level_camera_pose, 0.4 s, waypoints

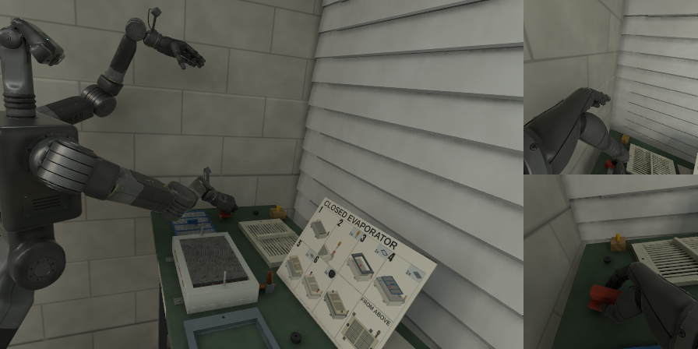R -107 565 1366, -2 75 66, 100 0 4, 28, tips 15 25 125, 23 68 125, 6 67 124, -10 43 57, -22 41 51. L -266 -39 1290, 72 67 -16, -43 26 -86, 96, tips 15 12 123, 21 -106 124, 4 -106 125, -13 -107 122, -28 -104 102. Base. Camera 609, 3 27 96, 99 -10 0
R473641591498575566600500504028t500500500i500500500m500500500r500500500l500500500 L434490572572567484457526414096t500500500i500500500m500500500r500500500l500500500 B500500500

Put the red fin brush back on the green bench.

R473641591497575566600500505050t500491500i500509500m500518500r500498506l500499506 L434490573572567484457525413096
